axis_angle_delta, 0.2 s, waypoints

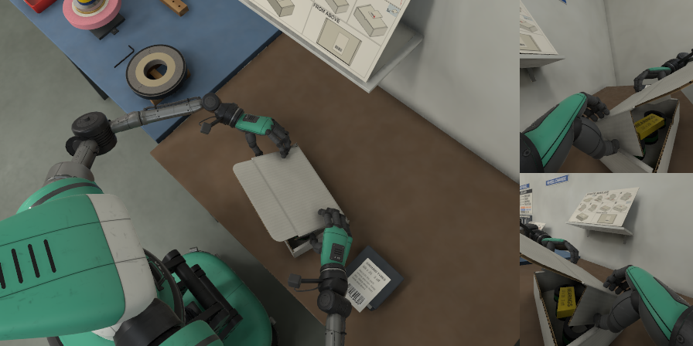R 487 -147 108, 21 65 -73, 82 29 49, 53, tips 15 13 124, 21 80 125, 4 81 125, -13 81 122, -28 83 110. L 537 78 111, -10 -68 -72, -62 61 -49, 51, tips 15 -14 124, 21 -79 125, 4 -80 125, -13 -81 122, -28 -82 110. Base. Camera 274 -328 1183, 17 34 -92, 74 -67 -11

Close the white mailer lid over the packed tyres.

right position: -0.1 0.0 -0.3; rotation: -0.75 0.66 0.00 4.1; gripper: 5.1; thumb: 0.0 0.1 0.0; index: 0.0 -0.2 0.0; middle: 0.0 -0.1 0.0; little: 0.0 0.0 0.0
left position: 0.1 -0.1 -0.2; rotation: 0.99 0.15 0.00 3.8; gripper: 5.1; thumb: 0.1 0.1 0.0; index: 0.0 0.0 0.0; middle: 0.0 0.0 0.0; ring: 0.0 -0.1 0.0; little: 0.0 -0.1 0.0
base: 0.0 0.0 0.0
